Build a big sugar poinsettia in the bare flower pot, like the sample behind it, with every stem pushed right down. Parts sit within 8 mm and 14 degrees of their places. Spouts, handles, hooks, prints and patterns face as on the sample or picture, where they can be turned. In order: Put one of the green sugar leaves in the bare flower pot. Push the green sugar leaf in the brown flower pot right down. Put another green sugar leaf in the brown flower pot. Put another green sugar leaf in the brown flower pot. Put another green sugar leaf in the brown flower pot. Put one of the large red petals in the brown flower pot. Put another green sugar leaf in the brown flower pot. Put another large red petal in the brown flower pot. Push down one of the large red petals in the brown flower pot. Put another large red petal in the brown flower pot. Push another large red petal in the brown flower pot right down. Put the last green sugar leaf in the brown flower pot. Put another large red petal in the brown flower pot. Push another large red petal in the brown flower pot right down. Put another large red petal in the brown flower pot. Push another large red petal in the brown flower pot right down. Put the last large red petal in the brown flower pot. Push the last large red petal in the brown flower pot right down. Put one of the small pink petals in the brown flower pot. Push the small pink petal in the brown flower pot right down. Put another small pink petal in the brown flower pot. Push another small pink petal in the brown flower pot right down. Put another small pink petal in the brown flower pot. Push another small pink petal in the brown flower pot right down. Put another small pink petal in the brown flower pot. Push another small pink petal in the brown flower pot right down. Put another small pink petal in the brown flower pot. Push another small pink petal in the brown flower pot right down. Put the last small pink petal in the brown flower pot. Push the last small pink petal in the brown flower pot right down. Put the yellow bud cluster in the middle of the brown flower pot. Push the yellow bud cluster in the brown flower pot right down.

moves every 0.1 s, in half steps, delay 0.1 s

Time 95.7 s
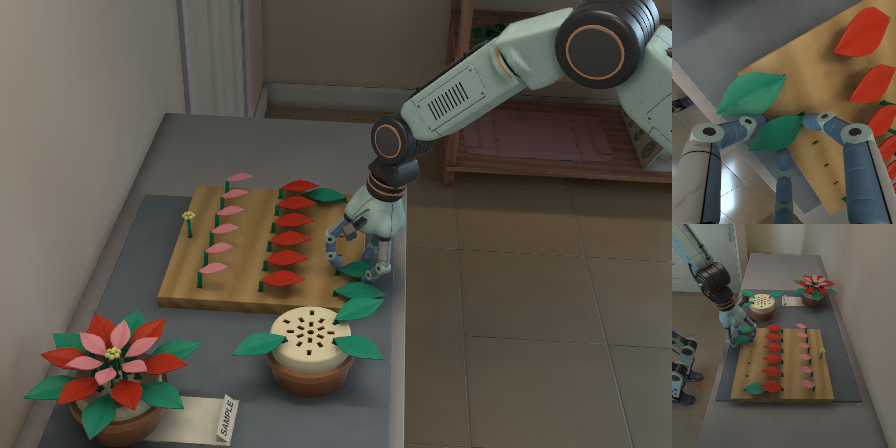C536 R515730543477597501453488587050t500467647i528517647m471517646e585613506

Rt500503500i498498500m502499501
hold
Ri498499500
Ri497499500m503498500
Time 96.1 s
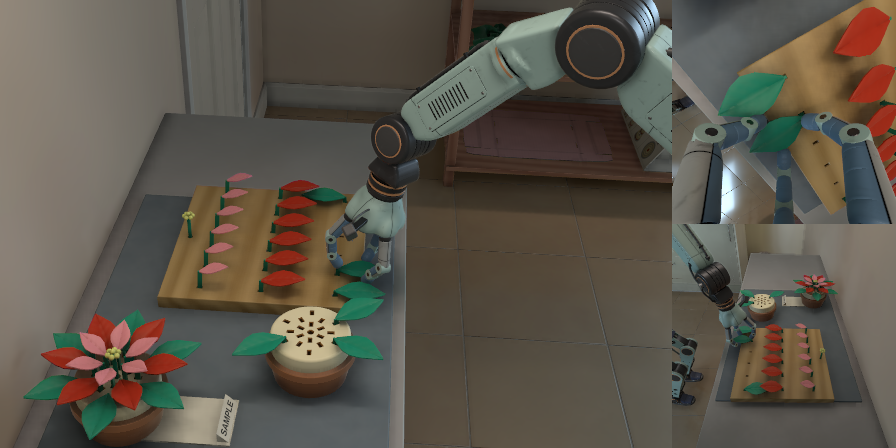C536 R515730543477597501453488587047t500469647i527515647m472516647e585613506

hold
Rt500501500m504497499
Rt500502500m504497499
hold
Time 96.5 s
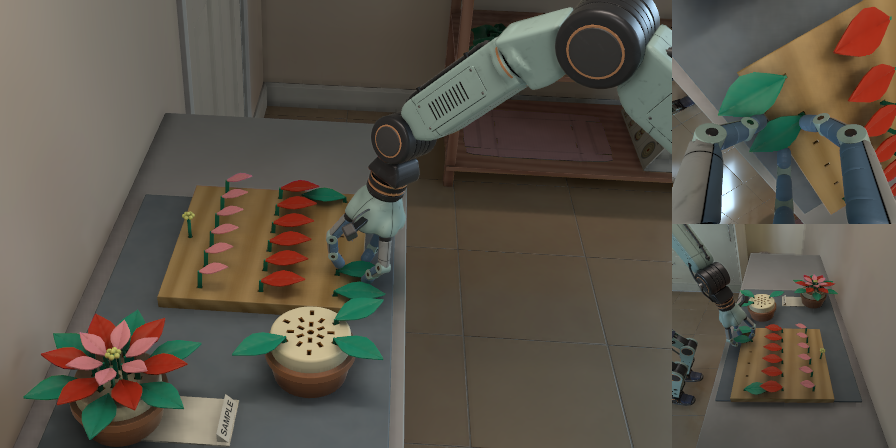C536 R515730543477597501453488587044t500469647i525514647m474515647e585613506

Rt500503500m503496499
Rt500503499m503496499
hold
hold
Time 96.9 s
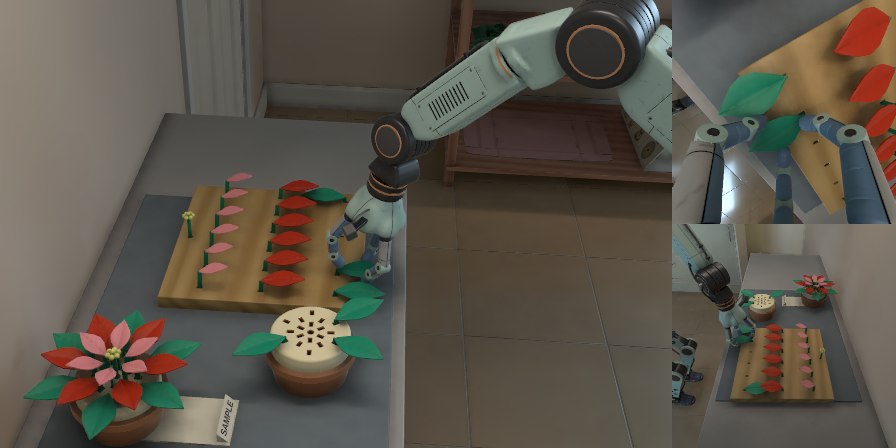C536 R515730543477597501453488587043t500470647i524514647m475514647e585613506

Rt500499500m501499500
R498502499t500500501m500501500
Rt500498500i502501500m498501500
R500502500t500496500i504502500m496502500
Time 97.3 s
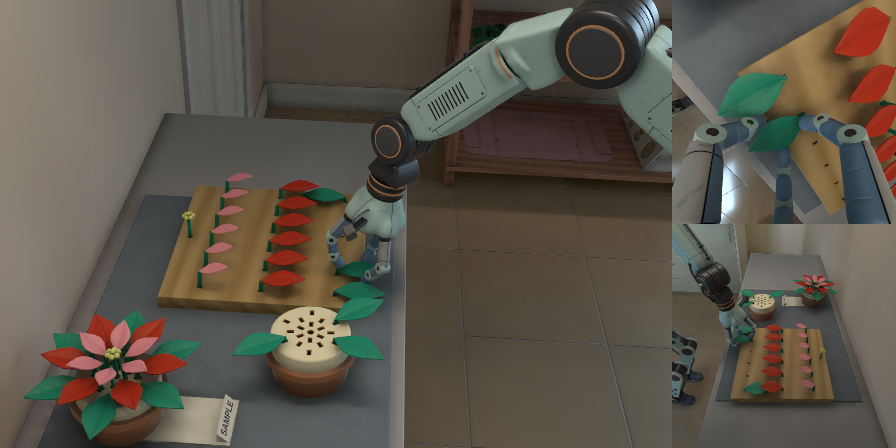C536 R515730543477597501453488587044t500469647i524514647m474515647e585613506

R500502500
Rt500498500m497502500
hold
hold
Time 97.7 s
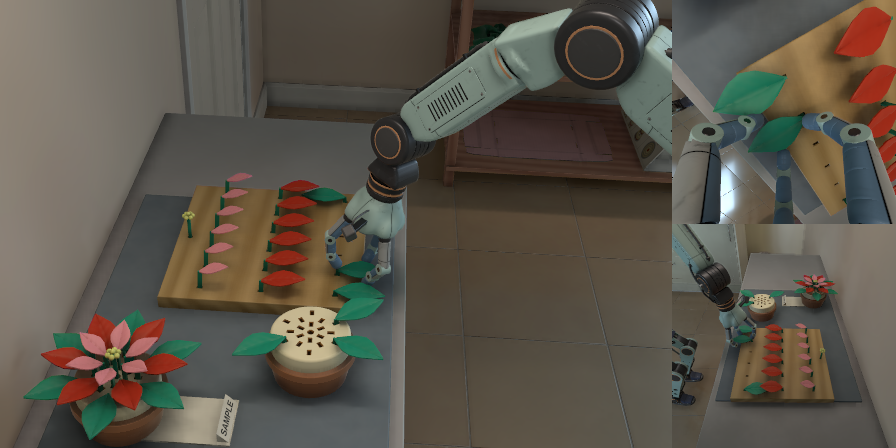C536 R515730543477597501453488587052t500465647i528516647m470517647e585613506

Rt500504499i498499500m503498499
hold
Rm503498500
Rt500502500i498498500m502499500
Rm502499500
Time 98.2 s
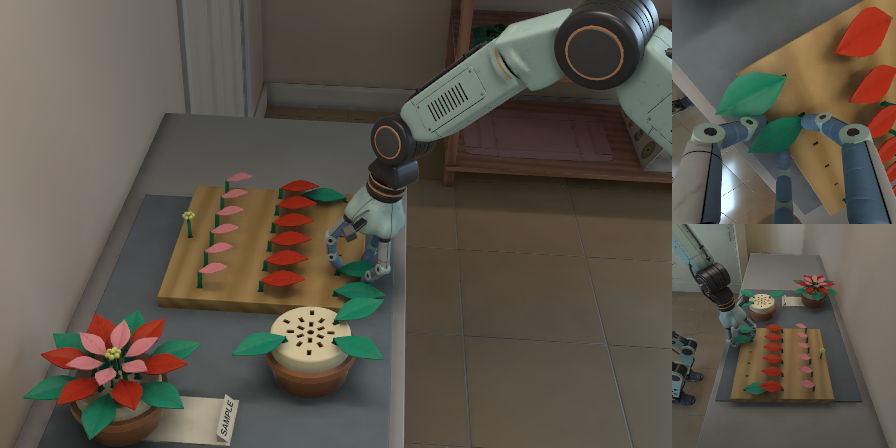C536 R515730543477597501453488587047t500469646i527515647m472516647e585613506

Rt500503500m503499500
Ri499500500
Rt500502500
hold
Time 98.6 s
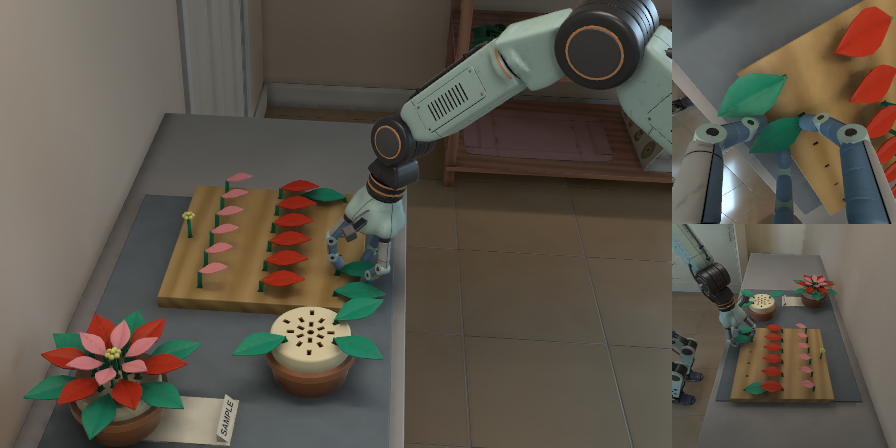C536 R515730543477597501453488587044t500470647i525514647m474516647e585613506

Rm503497499
Rm503496499
hold
hold
hold
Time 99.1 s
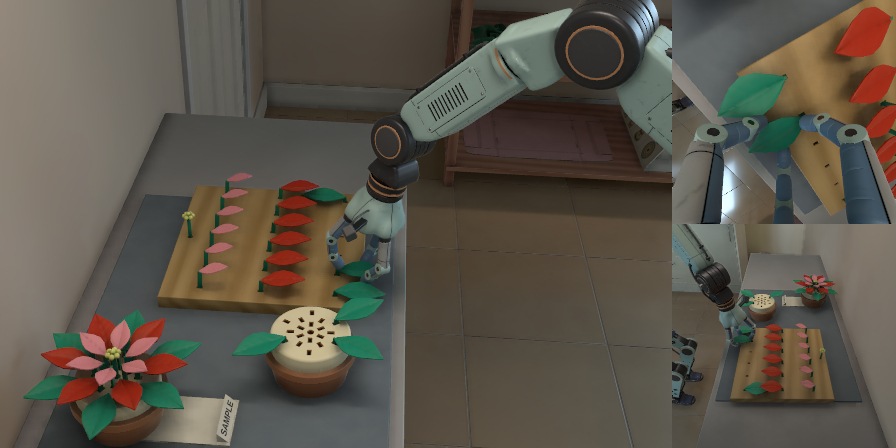C536 R515730543477597501453488587043t500470647i525514647m474515647e585613506

R500498500
R499494502
R499492502
R500490500
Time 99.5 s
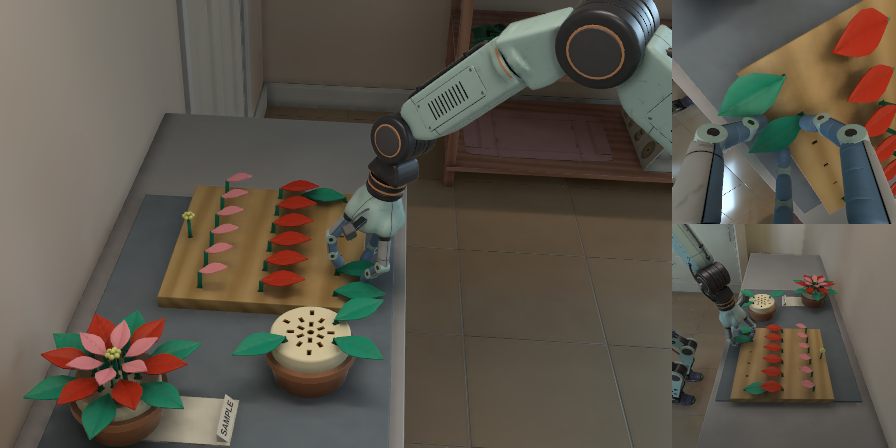C536 R515730543477597501453488587043t500470647i525514647m474514647e585613506

R500490500
R500492500
hold
R500498500
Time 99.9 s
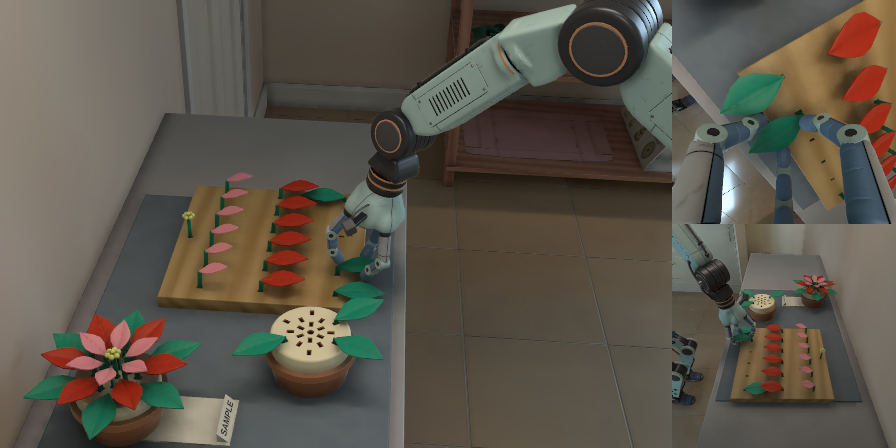C536 R515728543477597501453488587043t500470647i525514647m475514647e585612506

hold
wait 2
R500498500
R500496500
R498492499
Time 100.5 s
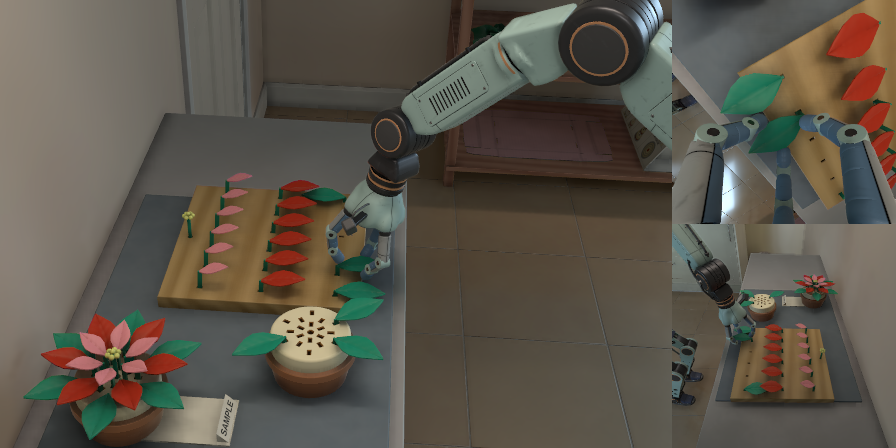C536 R515727543477597501453488587043t500470647i525514647m475514647e585612506

R498488499
R500486500
R500480500
R498466493500504500500
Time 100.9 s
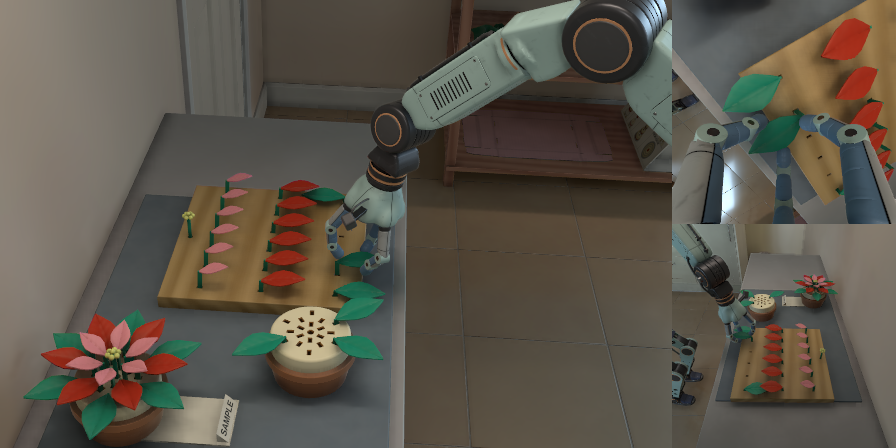C536 R515725543477597501453488587043t500470647i525514647m475514647e586610505

R497452480500512500500
R490448445498534499500
R483452413498554499500
R477456394500564500500
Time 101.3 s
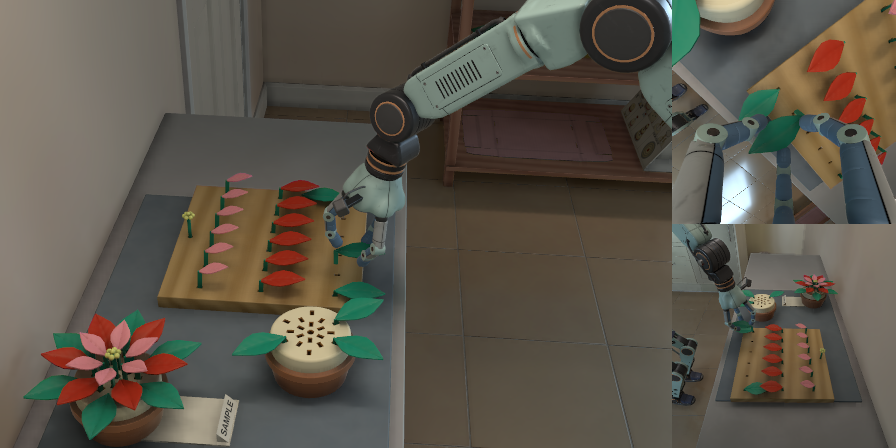C536 R514715535477597504469488594043t500470647i525514647m475514647e589604500

R476460391500568500500
R473466392498570499500
R469476391498572499500
R469488393498570499500
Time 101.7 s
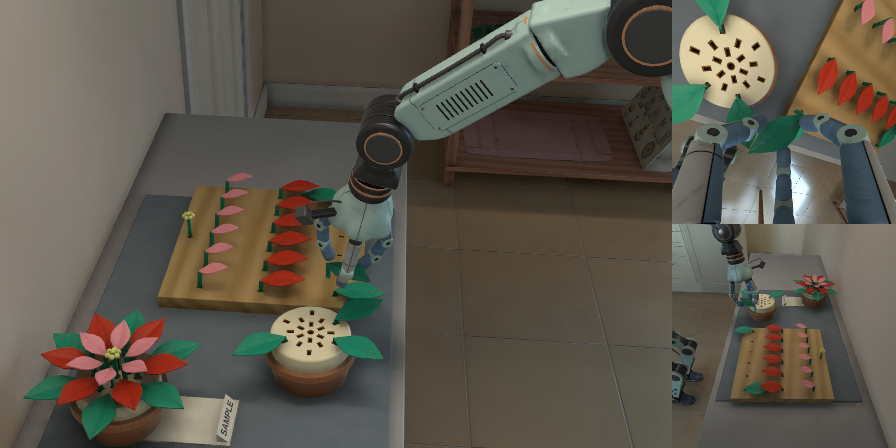C536 R509707512483597515519488598043t500470647i525514647m475514647e590598486

R466496394498572499500
R465500398499572502500
R466502405499568502500
R469504416497562501500
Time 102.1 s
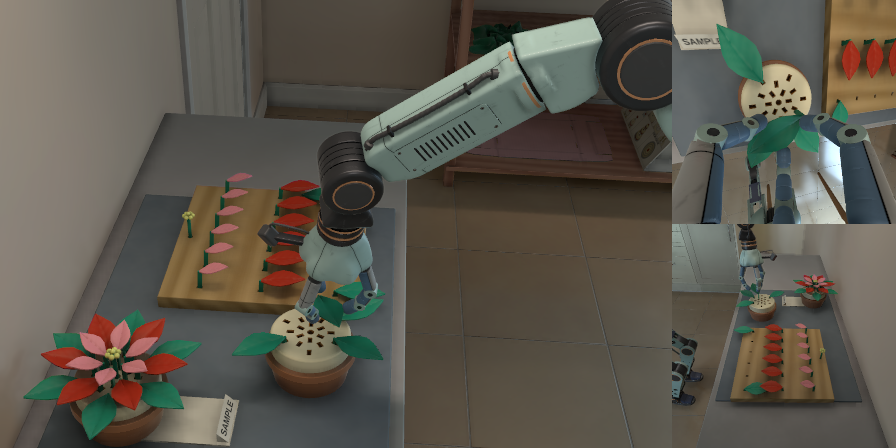C536 R502706489492597522565488575043t500470647i525514647m475514647e584603474

R474506431498552499500
R480514455500536500500
R488518474500522500500
R496512488
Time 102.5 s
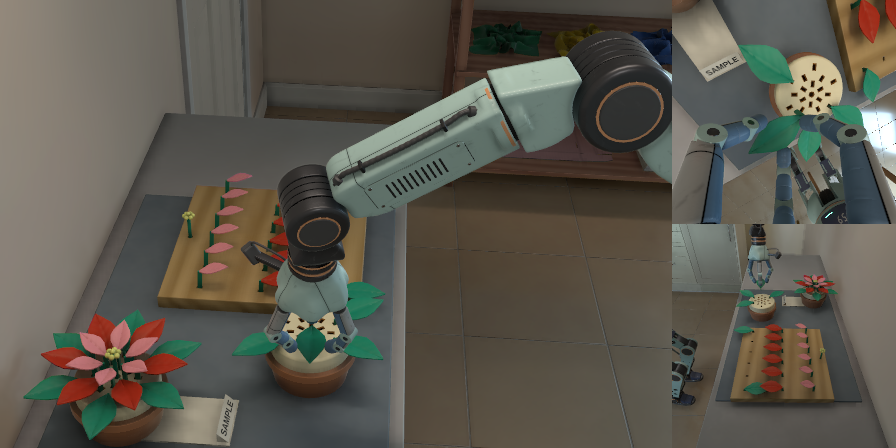C536 R498708476500597523587488549043t500470647i525514647m475514647e577611467

R499504497499502502500
R500500500
hold
hold
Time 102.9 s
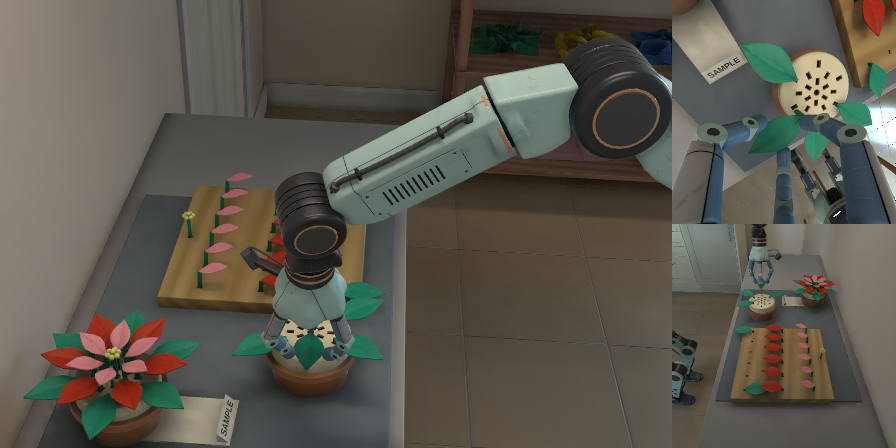C536 R497709475500597523588489546043t500470647i525514647m475514647e576613467

R497506501
R495514502
R495514502503498499500
R500510500
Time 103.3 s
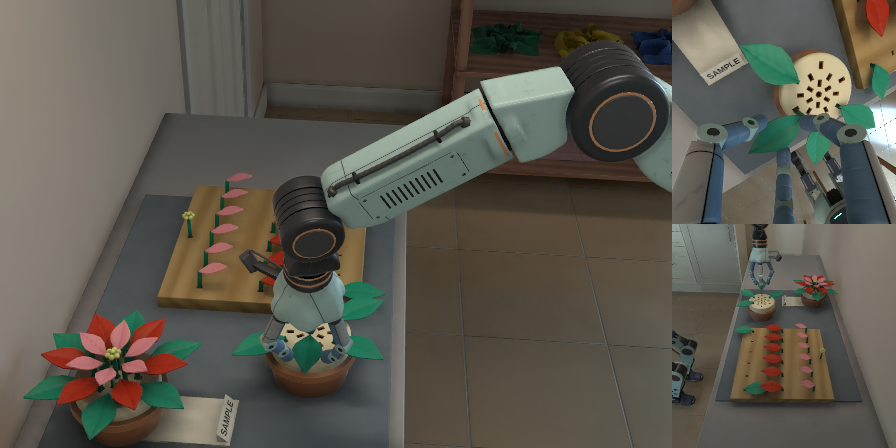C536 R497711475500597523588489547043t500470647i525514647m475514647e575614467

R503508499504498499500
R503508499
R501508498497498501500
R500504500491498501500
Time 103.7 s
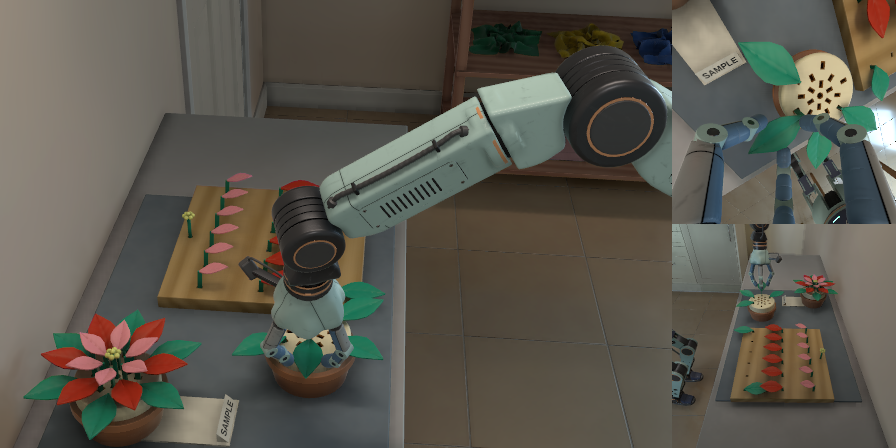C536 R497712475500597525587487548043t500470647i525514647m475514647e575615466

R499502502
hold
hold
hold
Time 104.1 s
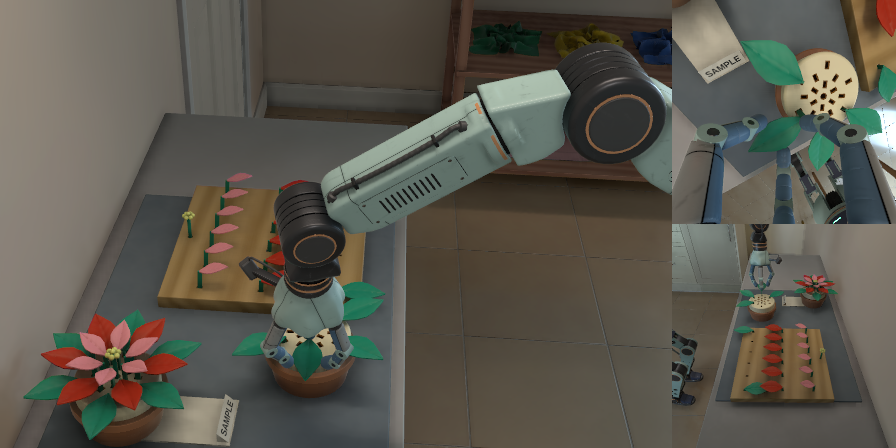C536 R497713475500598521587489549043t500470647i525514647m475514647e575615467

R501502503489496500500
R502504505481494499500
R502506507480496501500
R500510506482500502500
